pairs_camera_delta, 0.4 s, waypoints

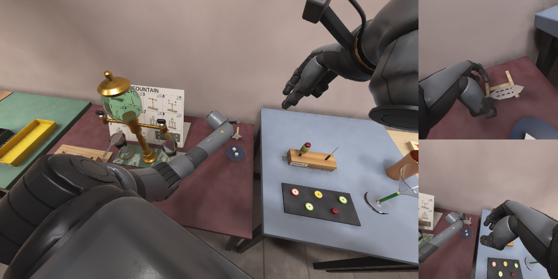R 167 -89 344, -29 49 82, 45 -69 57, 24, tips 17 26 124, 25 67 125, 6 67 125, -13 41 67. L 95 -47 920, 28 61 74, 3 77 -64, 22, tips 17 -20 108, 26 -73 109, 6 -44 75, -13 -40 66. Camera 735, 0 -63 -78

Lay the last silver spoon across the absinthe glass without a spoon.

R: position x=-1 y=+0 z=-1 grip=-1 thumb thumb_x=+0 thumb_y=-1 thumb_z=+0 index index_x=+0 index_y=+0 index_z=+0 middle middle_x=+0 middle_y=+0 middle_z=+0 ring ring_x=+0 ring_y=+0 ring_z=-1 | L: position x=+18 y=+25 z=+29 rotation rx=-0.1 ry=-0.7 rz=-0.6 grip=-1 thumb thumb_x=+0 thumb_y=+0 thumb_z=+0 index index_x=+0 index_y=+0 index_z=+0 middle middle_x=+0 middle_y=+0 middle_z=-1 ring ring_x=+0 ring_y=+0 ring_z=+0
